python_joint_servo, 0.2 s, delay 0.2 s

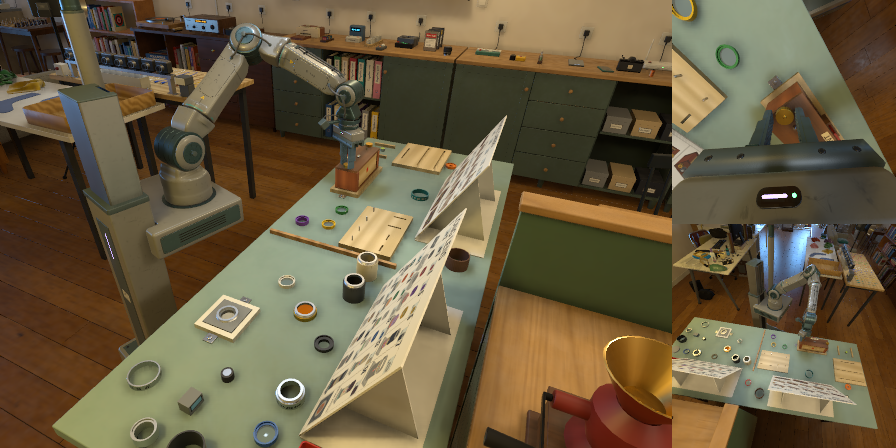R joints -7 46 -67 99 45 67 122, 464 -311 111, 0 0 -100, 26 97 0, 31. Torso joints 488. Base. Camera -489 -1122 680, 63 56 -54, 68 -74 2
arm.servo_j([-0.127, 0.795, -1.176, 1.734, 0.792, 1.174, 2.121])
arm.gripper.move(0.031)
torso.move(0.488)
base.move(0.000, 0.000, 0.000)

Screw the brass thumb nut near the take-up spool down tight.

arm.servo_j([-0.067, 0.701, -1.042, 1.732, 0.666, 1.105, 1.492])
